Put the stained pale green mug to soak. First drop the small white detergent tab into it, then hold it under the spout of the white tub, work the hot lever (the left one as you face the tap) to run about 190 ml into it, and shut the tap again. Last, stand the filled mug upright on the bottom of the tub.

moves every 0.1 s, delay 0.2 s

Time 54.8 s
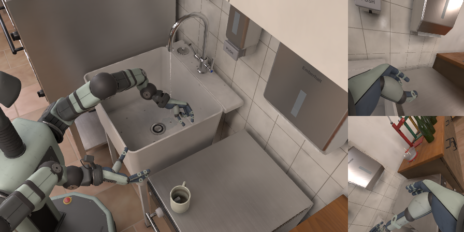C550 R473717386562501578572540443080t513490603i518589604m503590605r489590602e401677311 L516750452539558428412501453016t512481605i513441605m505463563r492466556e443684439

L497523459504518501500e509511502
L496523460504518500500e511515497
L495523460504518500500e512517496
L494524459504518501500e511515499
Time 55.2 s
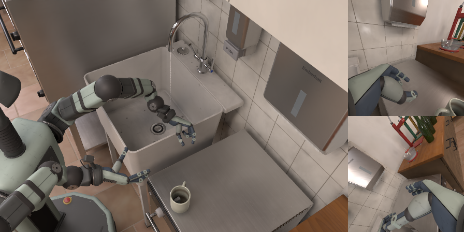C550 R473717386562500578572540443080t513490603i518589604m503590605r489590602e401677311 L516759434518562423402501479016t512481605i513441605m505463563r492466556e447688439

L495523462503517501500
L495519466503515500500
L496515473503512500500
L497509482502508500500
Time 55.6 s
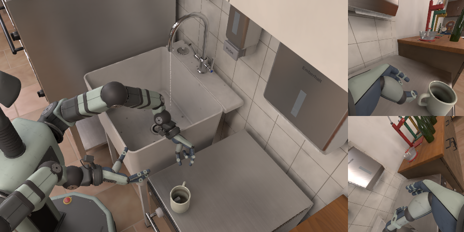C550 R473716385562500578572540443080t513490603i518589604m503590605r489590602e401677311 L514770416496566425400501506016t512481605i513441605m505463563r492466556e451695438

L498505490500504500500
hold
L499499500500500500500
hold
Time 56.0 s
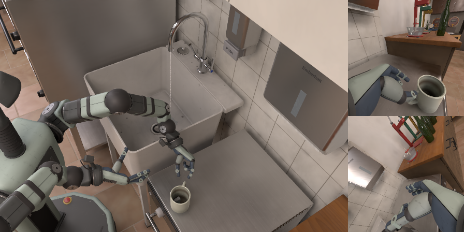C550 R473716385562500578572540443080t513490603i518589604m503590605r489590602e401677311 L513775408486568428402500519016t512481605i513441605m505463563r492466556e454700435

L499499500
hold
hold
L499500501
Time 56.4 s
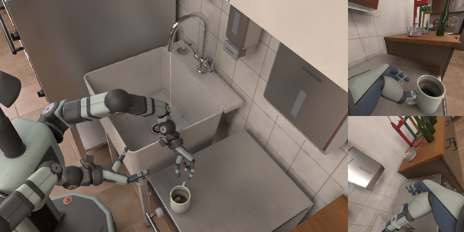C550 R473716386562500578572540443080t513490603i518589604m503590605r489590602e401677311 L513775408486568428402500519016t512481605i513441605m505463563r492466556e454700435

hold
hold
hold
Lt500501500i500498500
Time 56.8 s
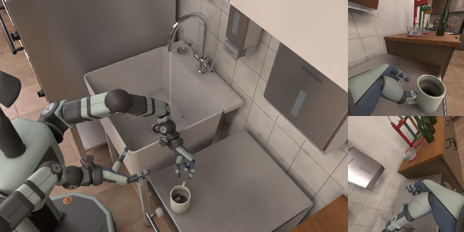C550 R473716386562500578572540443080t513490603i518589604m503590605r489590602e401677311 L513776408486568428402500519016t512481605i513441605m505463563r492466556e454700435

Lt500512501i500485499m499499504r500500504
Lt500529499i500468495m498481528r499494522
Lt499540492i502461490m497448534r498464540
Lt500538484i505467487m499435523r495432531
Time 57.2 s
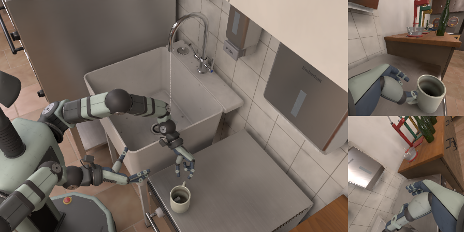C550 R473716385562500578572540443080t513490603i518589604m503590605r489590602e401677311 L513776408486568428402500519020t512483605i513437605m505463563r492466556e454700435

Lt499525485i503481490m500442501r497433512
Lt501512490i503488492m501468492r501454493
Lt501505495
Lr502492495
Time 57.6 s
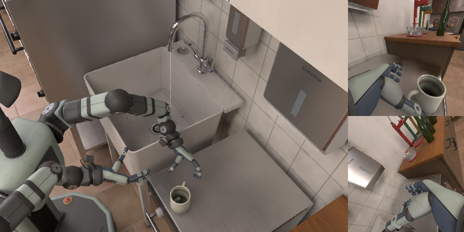C550 R473716386562500578572540443080t513490603i518589604m503590605r489590602e401677311 L513776408486568428402500519081t512526594i516396594m503402596r487409597e454700435

L499501498t500498502i500503503m500503503r501503503
L498504494t500494505i500508506m500507506r500508507
L496509486t500491507i500511508m500510508r500511509
L493515478t500490508i500512508m500511508r500511507
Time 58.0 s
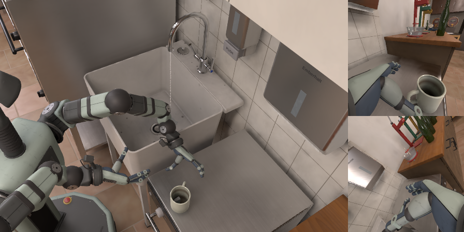C550 R473716386562500578572540443080t513490603i518589604m503590605r489590602e401677311 L513776408486568428402500519081t513531589i517391590m504390591r490391589e454700435

L492520473i500507505m500506504r500505503
L492521472t500495503m500505503r500504502
L494518477t500496502i500503502m500504502
L495513484t500499500i500504501
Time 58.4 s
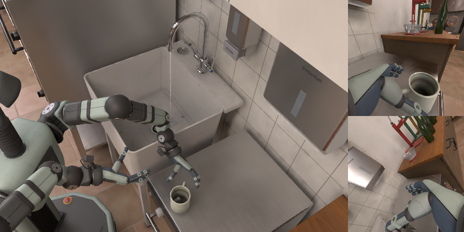C550 R473716385562500578572540443080t513490603i518589604m503590605r489590602e401677311 L511782399486568428402500519081t513520598i517403600m504401600r490403598e454703430

L497508491t500504497i500501500m500501500
Lt500501500i500500501m500501501
Lt500497501i500498499m500501500
Lt500485505i500506502m500504501
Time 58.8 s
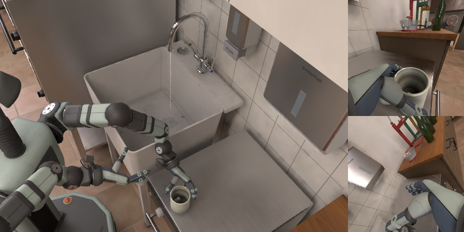C550 R473716385562500578572540443080t513490603i518589604m503590605r489590602e401677311 L510789392486568428402500519081t513518599i517407601m504405602r490405599e454706425

Lt500500499i500501500m499500500
Lt500502499m500499500
Lt500496501i500502501m500501500r500504503
Lt500501500i500500501m500501501r500502501
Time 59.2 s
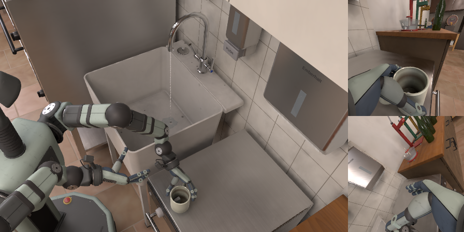C550 R473716385562500578572540443080t513490603i518589604m503590605r489590602e401677311 L510789392486568428402500519081t513511602i517409602m504407603r490405599e454706425

Lt500497502i500503502m500505502r500505502
Lt500497503i500505503m500507503r500507501
Lt500492503m500510502r500509501
Lt500490502i501500500m500510501r500510501
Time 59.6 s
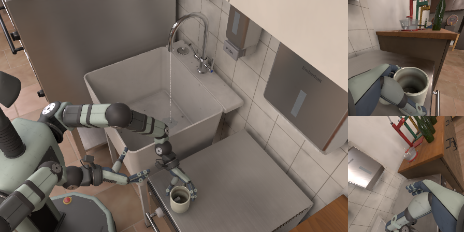C550 R473716385562500578572540443080t513490603i518589604m503590605r489590602e401677311 L510789392486568428402500519081t513513601i517408603m503408603r490408601e454706425

Lt500501500m500510500r500506500
Lt500490503i500505502m500501500r500501500
Lt500478505i499514504m500504501
Lt501464502i499519504m500507500
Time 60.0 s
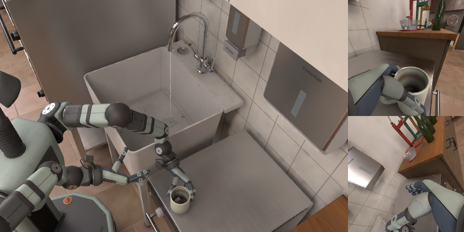C550 R473716385562500578572540443080t513490603i518589604m503590605r489590602e401677311 L510789392486568428402500519081t513510603i518409603m503416605r490419602e454706425

Lt502466501i499518503m500510500
Lt502466499i500518503m500513499r500501500
Lt501469499i500518503m500514499r500503500
L499500500
